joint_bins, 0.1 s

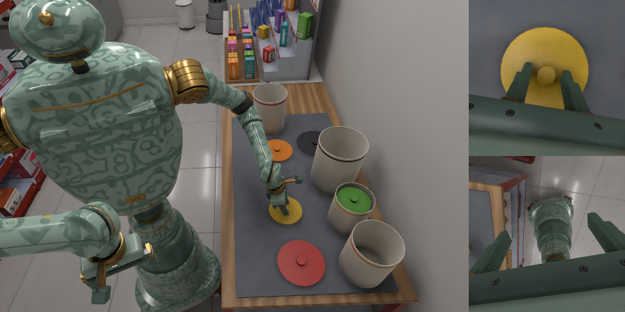R joints 104 19 -104 101 -108 94 -128, 409 -40 348, 0 0 -100, 0 -100 0, 110. L joints -33 41 5 106 40 -75 94, 229 497 32, 18 29 -94, 85 -53 0, 41. Torso joints 488. Base. Camera 735 101 982, -64 25 -72, 39 92 -4

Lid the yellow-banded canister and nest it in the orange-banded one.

128 128 128 128 128 128 128 255 129 128 128 127 128 128 128 96 128 128 128 128
